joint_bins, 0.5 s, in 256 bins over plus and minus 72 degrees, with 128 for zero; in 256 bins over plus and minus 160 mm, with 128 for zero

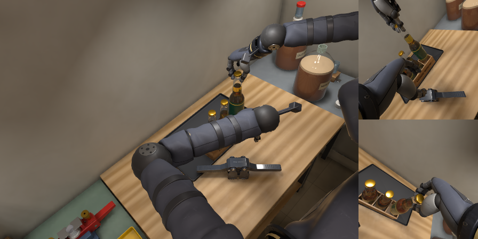R joints 105 46 -109 97 73 -51 46, 628 -196 324, 2 1 -100, 97 23 2, 18, tips 15 28 124, 23 62 126, 5 61 125, -10 43 56, -22 42 51. L joints 79 6 -95 106 41 -82 92, 453 -124 233, -1 -9 -100, -97 24 -1, 49, tips 15 -15 125, 24 -79 126, 6 -79 125, -10 -40 66, -21 -39 60. Torso joints 745. Camera 50 289 944, 63 -25 -74, -49 -86 -13

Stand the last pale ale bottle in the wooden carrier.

121 128 127 128 121 133 132 8 128 128 128 128 128 128 128 128 128 128 128 128 128 128 128 128 128 128 128 128 128 128 130 128 128 128 128 128 128 128 128 128 128 128 128 128 128 128 128
